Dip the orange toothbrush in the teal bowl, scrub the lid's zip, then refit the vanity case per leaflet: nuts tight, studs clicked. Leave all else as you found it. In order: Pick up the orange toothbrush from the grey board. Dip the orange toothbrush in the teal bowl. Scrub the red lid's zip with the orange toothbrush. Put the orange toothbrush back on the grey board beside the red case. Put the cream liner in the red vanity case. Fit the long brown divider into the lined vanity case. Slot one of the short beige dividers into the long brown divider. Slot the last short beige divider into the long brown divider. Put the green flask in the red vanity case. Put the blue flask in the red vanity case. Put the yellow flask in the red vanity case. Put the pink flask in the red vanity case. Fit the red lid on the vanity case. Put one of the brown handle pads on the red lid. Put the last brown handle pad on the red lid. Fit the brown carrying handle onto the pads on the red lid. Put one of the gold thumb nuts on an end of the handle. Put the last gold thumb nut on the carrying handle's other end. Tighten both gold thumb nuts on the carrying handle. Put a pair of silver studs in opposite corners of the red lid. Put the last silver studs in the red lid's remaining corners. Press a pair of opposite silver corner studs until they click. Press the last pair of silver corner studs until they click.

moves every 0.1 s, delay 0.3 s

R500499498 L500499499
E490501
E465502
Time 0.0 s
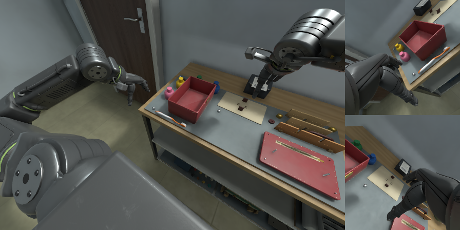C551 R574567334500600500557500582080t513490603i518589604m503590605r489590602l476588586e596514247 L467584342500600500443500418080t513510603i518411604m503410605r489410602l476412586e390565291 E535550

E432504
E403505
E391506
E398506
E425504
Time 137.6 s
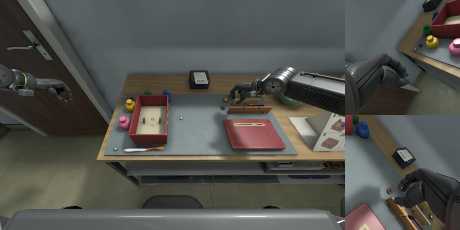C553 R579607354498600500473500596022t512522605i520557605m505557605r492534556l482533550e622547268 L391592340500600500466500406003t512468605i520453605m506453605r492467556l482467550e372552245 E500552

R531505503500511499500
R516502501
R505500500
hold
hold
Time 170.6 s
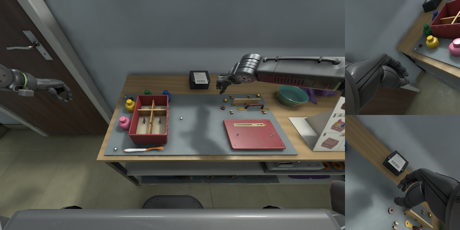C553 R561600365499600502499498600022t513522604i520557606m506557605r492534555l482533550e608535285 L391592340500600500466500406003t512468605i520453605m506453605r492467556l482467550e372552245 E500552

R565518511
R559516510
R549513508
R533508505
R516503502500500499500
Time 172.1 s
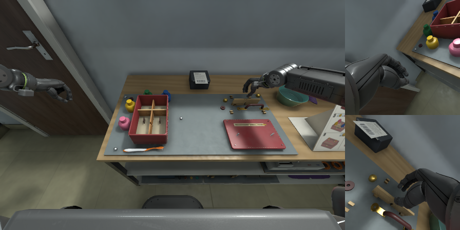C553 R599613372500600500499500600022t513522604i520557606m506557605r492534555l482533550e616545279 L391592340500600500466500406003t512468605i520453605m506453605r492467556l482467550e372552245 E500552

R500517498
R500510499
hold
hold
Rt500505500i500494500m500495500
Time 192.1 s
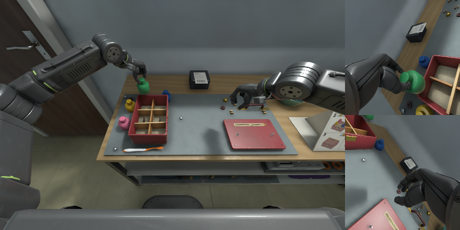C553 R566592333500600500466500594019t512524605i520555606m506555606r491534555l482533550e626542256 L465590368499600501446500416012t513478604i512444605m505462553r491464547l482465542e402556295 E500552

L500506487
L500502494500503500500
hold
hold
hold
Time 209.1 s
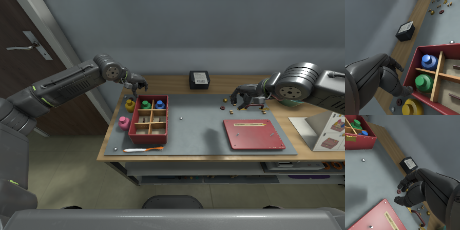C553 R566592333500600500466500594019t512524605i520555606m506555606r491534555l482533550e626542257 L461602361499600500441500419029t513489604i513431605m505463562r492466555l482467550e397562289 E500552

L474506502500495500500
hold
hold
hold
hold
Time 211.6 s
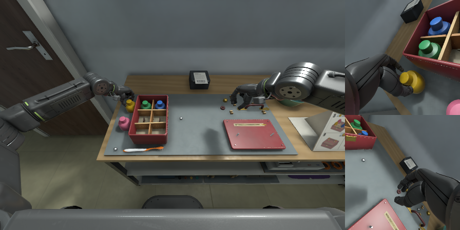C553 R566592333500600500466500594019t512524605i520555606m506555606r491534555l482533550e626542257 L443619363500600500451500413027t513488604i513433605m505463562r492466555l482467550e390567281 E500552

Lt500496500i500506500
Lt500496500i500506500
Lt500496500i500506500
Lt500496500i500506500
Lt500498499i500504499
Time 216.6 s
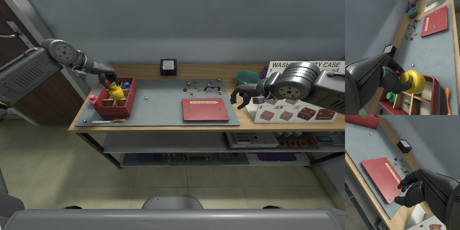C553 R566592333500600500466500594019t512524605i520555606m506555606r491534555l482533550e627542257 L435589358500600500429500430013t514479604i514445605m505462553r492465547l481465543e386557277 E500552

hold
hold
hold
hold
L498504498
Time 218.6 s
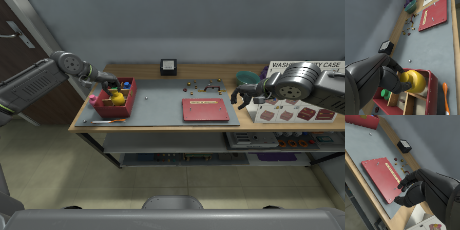C553 R566592333500600500466500594019t512524605i520555606m506555606r491534555l482533550e626542257 L433600358497600500430498429013t514479604i514445605m505462553r492465547l481465543e385560276 E500552

L500526499
L500521499
L500516498
L500510499
hold
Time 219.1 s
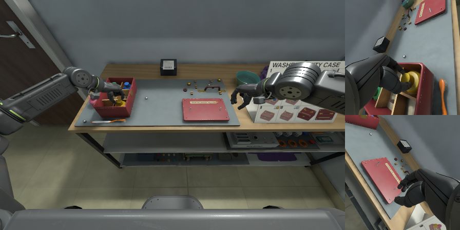C553 R566592333500600500466500594019t512524605i520555606m506555606r491534555l482533550e626542257 L433613358497600500430498429012t514479604i514445605m505462553r492465547l481465543e386565276 E500552

Li501516495r500499499
hold
hold
Lt501490498i502508498
Lt501500500i501500500r500501500
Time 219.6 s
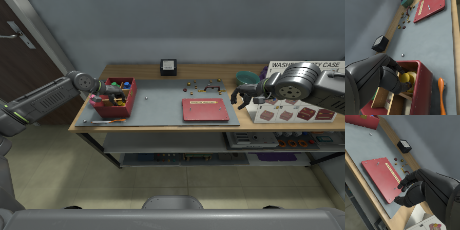C553 R566592333500600500466500594019t512524605i520555606m506555606r491534555l482533550e626542257 L433616358497600501430498429013t514479604i513445605m505462553r492464547l481465543e386567276 E500552

Lt500501500i500499500
Lt500501500i500498500
Lt500502500i500498500
Lt500502500i500498500
Lt499505500i500495500m500501503r500501503l500501503
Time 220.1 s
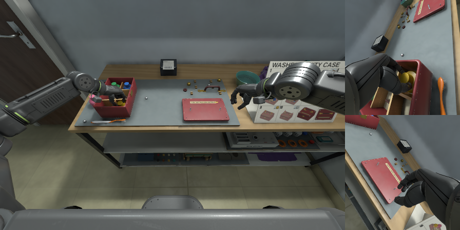C553 R566592333500600500466500594019t512524605i520555606m506555606r491534555l482533550e626542257 L433617358497600500430498429016t514481604i513443605m505462553r492465547l481465543e386567276 E500552

Lt499504500i500495500m500500505
L500499499m500500505r500501506l501501505
Li499497500m500500505
Lt499500500m500501504l500500502
Li500499500m500501504r500500502l500500501
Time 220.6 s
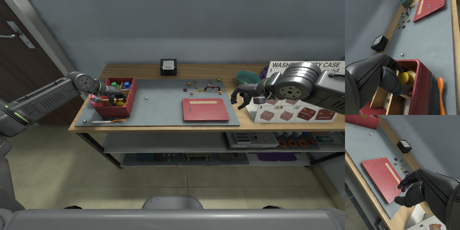C553 R566592333500600500466500594019t512524605i520555606m506555606r491534555l482533550e626542257 L433617358497600500430498429022t513485604i513438605m505463557r492466549l481466545e386567276 E500552

Lr500500502l500500501
L500498499
L500497499l500500501
L500494499r500500501
L500487499
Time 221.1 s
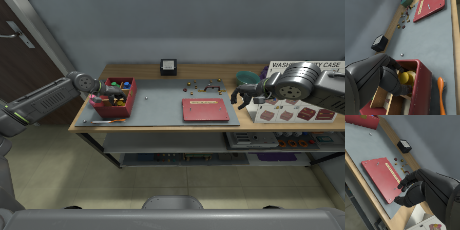C553 R566592333500600500466500594019t512524605i520555606m506555606r491534555l482533550e626542257 L433617358497600500430498429023t512486604i513436605m505463562r492466554l482466548e386567276 E500552

L500476499l501501501e499489502
L500468499
L500463499
L500468499
L500480499
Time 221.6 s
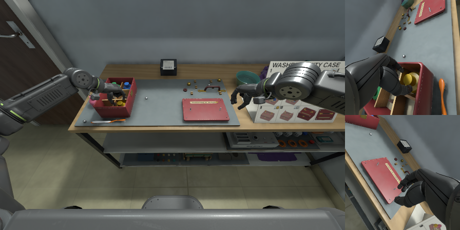C553 R566592333500600500466500594019t512524605i520555606m506555606r491534555l482533550e626542257 L433612358497600500430498429023t512486604i513436605m505463562r492466555l482467550e386566275 E500552

hold
hold
hold
L492499502500494500500t500503500i500497500
L483499505500488500500t500504500i500495500
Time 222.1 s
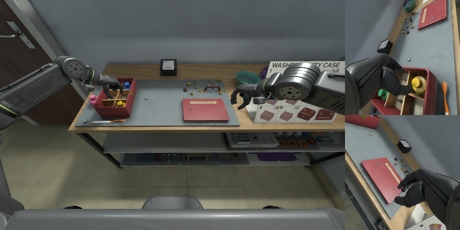C553 R566592333500600500466500594019t512524605i520555606m506555606r491534555l482533550e626542257 L433602358497600500430498429023t512486604i513436605m505463562r492466556l483467550e385562276 E500552

L474498508500482500500
L469498509500479500500
L467499510501477500500
L466499510501476499500
L466499510501476499500
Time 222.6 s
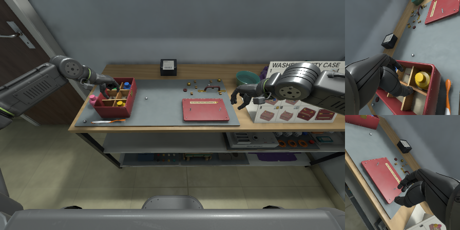C553 R566592333500600500466500594019t512524605i520555606m506555606r491534555l482533550e626542257 L428602360497600499440498420029t512489604i513432605m505463562r492466556l483467550e384561275 E500552

L465499510501476499500
L465500510500476500500
L465500510500476500500
L466502510500476500500
L466503510501476500500
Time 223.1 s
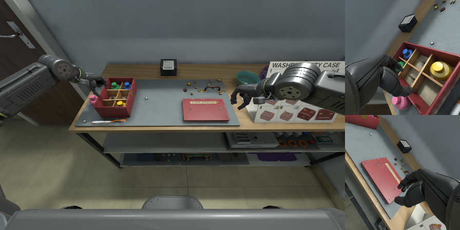C553 R566592333500600500466500594019t512524605i520555606m506555606r491534555l482533550e626542257 L413602365499600499471499404029t512489604i513431605m505463562r492466556l483467550e383561272 E500552

L466505510501476500500e503499506
L466507510501476500500e504499508
L470507509501478501500
L475506508501482501500
L484503505501488501500
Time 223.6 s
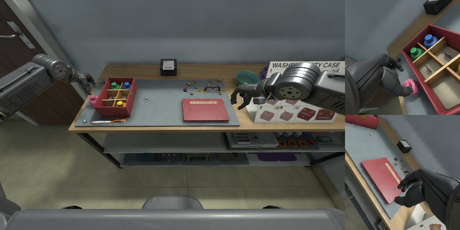C553 R566592333500600500466500594019t512524605i520555606m506555606r491534555l482533550e626542257 L398604369500600499507499400029t512490604i513431605m505463562r492466556l483467550e383561273 E500552

L492501502
hold
hold
hold
hold
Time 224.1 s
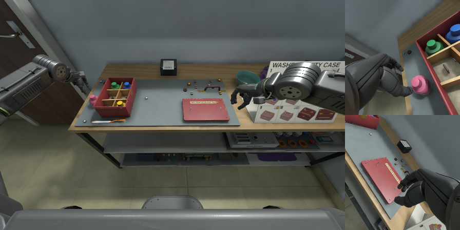C553 R566592333500600500466500594019t512524605i520555606m506555606r491534555l482533550e626542257 L390605372500600500527500404029t512490604i513431605m505463562r492466556l483467550e384561275 E500552

L501511499
L501523499
L501529500
L501528500
L501523499
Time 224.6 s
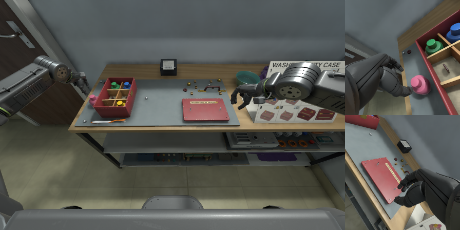C553 R566592333500600500466500594019t512524605i520555606m506555606r491534555l482533550e626542257 L390607372500600500527500404029t512490604i513431605m505463562r492466556l483467550e384561275 E500552

L501520498
L500513498
hold
hold
L501500499500500499500t500496500i500503500
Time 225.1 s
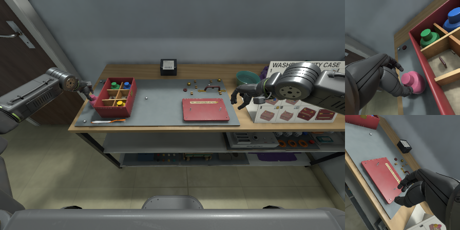C553 R566592333500600500466500594019t512524605i520555606m506555606r491534555l482533550e626542257 L391618372500600500527500404029t512490604i513431605m505463562r492466556l483467550e385565275 E500552

Lt500494500i500505500
Li500505500
Lt500495500i500505500
Lt500496500i500504500
Lt500496500i500504500
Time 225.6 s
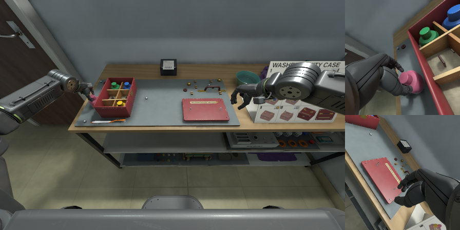C553 R566592333500600500466500594019t512524605i520555606m506555606r491534555l482533550e626542257 L391619372500600500527500404024t512486604i513434605m505463562r492466556l483467550e386566276 E500552

Lt500496500i500504500
Lt500496500i500504500
Lt500496500i500504500
Lt500496500i500499500
Lt500497499i500503499
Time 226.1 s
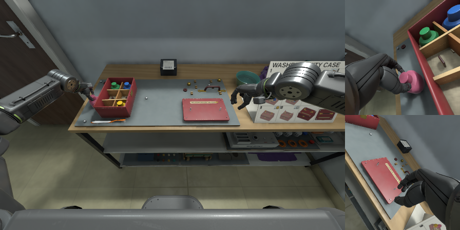C553 R566592333500600500466500594019t512524605i520555606m506555606r491534555l482533550e626542257 L391619372501600500527500404015t513480604i513440605m505463562r492466556l483467550e386566276 E500552

Lt501492498i501509498m500500498r500500498l500500499
Lt501487496i502515496m500500497l500500498
Lt501486496i502516496r500500497
Lt501485496m500500497l501500498
L500499499i502515496m500500497r500500498l501500498
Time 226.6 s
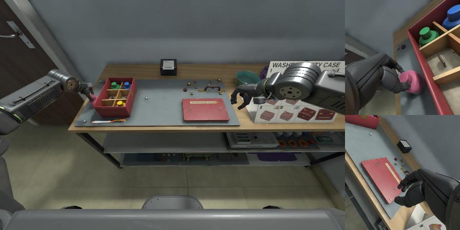C553 R566592333500600500466500594019t512524605i520555606m506555606r491534555l482533550e626542257 L391619372501600500527500404012t513477604i513442605m505463562r492466555l482467550e386566276 E500552

Lt502484495r500500498
Li502516495m500500497r500500498l500500498
Lt502483495r500500498l500500498
Lm500500497r500500498
Lr500500498l500500498
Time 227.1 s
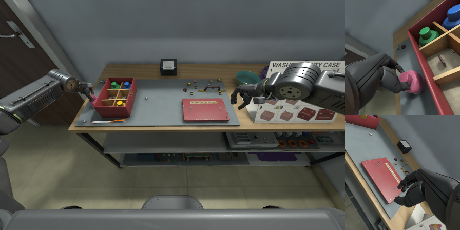C553 R566592333500600500466500594019t512524605i520555606m506555606r491534555l482533550e626542257 L391619372501600500527500404011t513477604i514443605m506463557r492467552l483467547e386566276 E500552

L500496499
L500489499m500499499r500499498l500499499
L500477499
L500464499
L500451499
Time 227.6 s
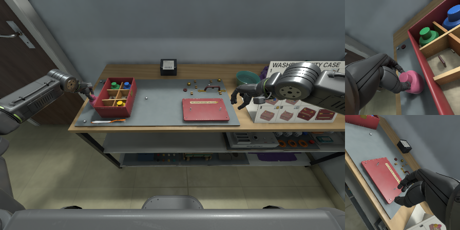C553 R566592333500600500466500594019t512524605i520555606m506555606r491534555l482533550e626542257 L391619372501600500527500404011t513477604i513443605m506463554r492467549l482467544e386566275 E500552

L501440499500501500500m500500499r499499499l500499499e498478502
L504439497500505500500
L510447493500512500500
L515463490500518500500
L517479488500522500500
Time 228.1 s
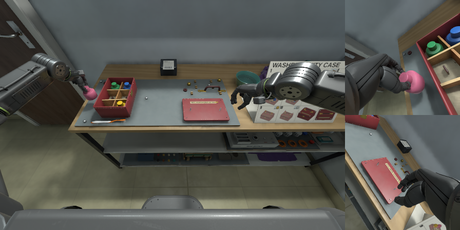C553 R566592333500600500466500594019t512524605i520555606m506555606r491534555l482533550e627542257 L391601372500600500526500404012t513477604i513443605m506462553r492465547l482466543e384561275 E500552

L518492487500524500500
L519498487500524500500
L519500487500524500500
L520500488500524499500
L520499488500524499500
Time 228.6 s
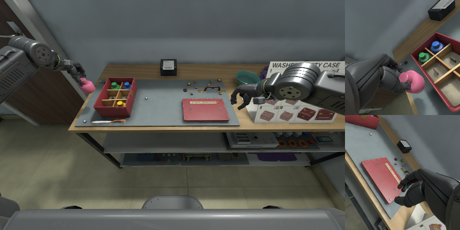C553 R566592333500600500466500594019t512524605i520555606m506555606r491534555l482533550e626542257 L397589368500600500499500400012t513477604i513443605m506462552r491465547l482465543e382556273 E500552

L519499487499524499500
L519500487499524500500
L519499487500525500500
L520499487500525500500
L520499487500524499500
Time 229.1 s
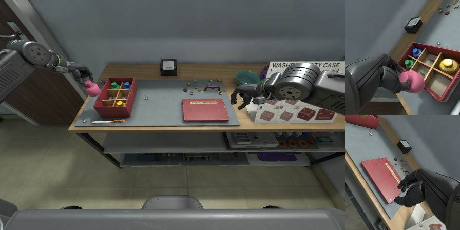C553 R566592333500600500466500594019t512524605i520555606m506555606r491534555l482533550e626542257 L405590363500600500464500407012t513477604i513443605m506462552r491465547l482465543e381557270 E500552

L517504489500521499500
L513512491499517499500
L509515494499511500500e502503503
L505511496
L502505498500502500500
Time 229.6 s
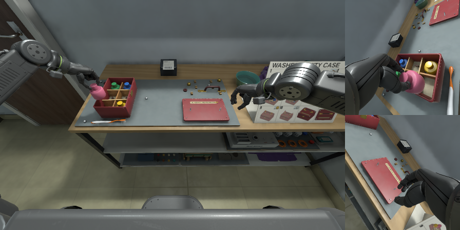C553 R566592333500600500466500594019t512524605i520555606m506555606r491534555l482533550e626542257 L413590359500600500435500424012t513477604i513443605m506462552r491465547l482465543e381558271 E500552

hold
hold
hold
L501507498
L501516498501500500500
